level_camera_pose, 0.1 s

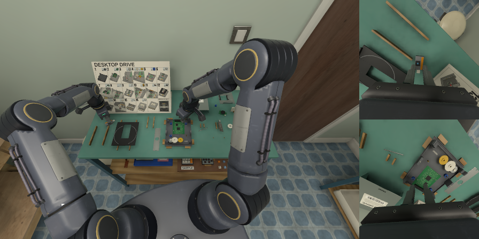R 29 639 458, -12 98 13, -73 0 -68, 22. L -410 685 488, 0 100 0, -57 0 82, 19. Base. Head -15 54. Camera 724, 0 82 58, 100 0 0
R507660364488598513427500432022 L397671372500600500443500582019 B500500500 E500500

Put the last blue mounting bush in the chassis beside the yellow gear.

R518660373490599510429500430022
